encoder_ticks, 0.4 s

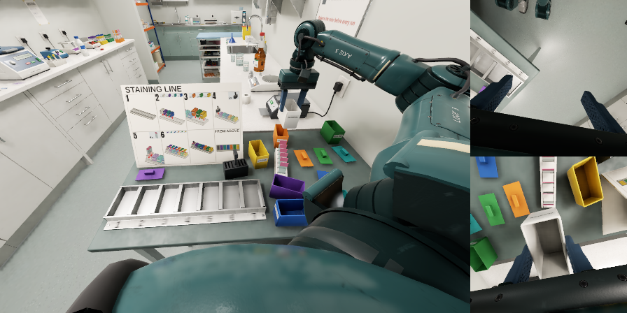R joints 114 79 -102 87 -86 102 -140, 420 -508 199, 1 -1 -100, 53 85 0, 49. L joints -24 129 48 119 129 -86 52, 346 233 282, 0 0 -100, 0 100 0, 110. Torso joints 449. Base. Head -34 45. Camera 97 -46 469, 59 -40 -70, -57 -82 0
3350,2941,885,3036,1065,3204,458,49,1772,3519,2590,3402,3512,1067,2639,110,449,0,0,2048,1656,2555

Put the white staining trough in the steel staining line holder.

3358,2916,878,3236,1123,3179,681,43,1772,3519,2590,3402,3512,1067,2639,110,448,0,0,2048,1657,2555
